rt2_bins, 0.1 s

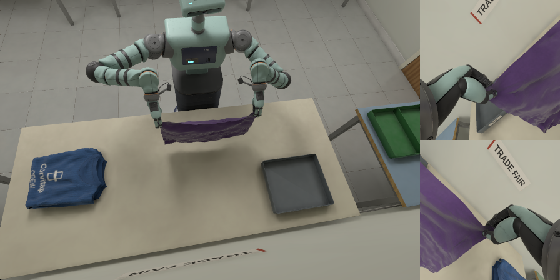R 492 -233 351, 21 0 -98, 98 0 21, 0, tips 13 36 102, 17 46 104, 4 45 104. L 490 213 353, 21 0 -98, -98 -1 -21, 0, tips 13 -37 102, 17 -45 104, 4 -44 104. Base. Camera 955 -130 1202, -39 12 -92, 15 99 6

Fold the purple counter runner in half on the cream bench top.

0 128 128 128 128 128 128 255 128 128 128 128 128 128 128 128 128 128 128 128 128 128 128 255 128 128 128 128 128 128 128 128 128 128 128 128
